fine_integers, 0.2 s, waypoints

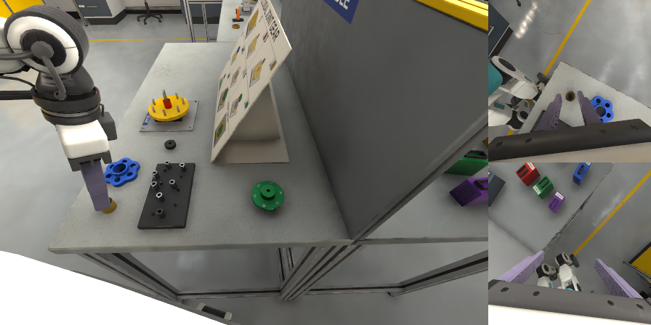R 310 -340 230, 0 0 -100, -64 -77 0, 128. L 273 343 52, -24 17 -96, 58 81 0, 40. Base. Head 15 49. Camera 145 21 387, 63 17 -76, 27 -96 0
30969,-33996,22961,-29515,10715,-44,12800,27319,34256,5210,-8690,-27194,-1294,4027,0,0,0,2690,8618

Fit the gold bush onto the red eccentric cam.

30975,-33977,22933,-29578,10547,77,12800,27266,34352,3811,-8689,-27182,-1289,4427,-80,22,4,2694,8584
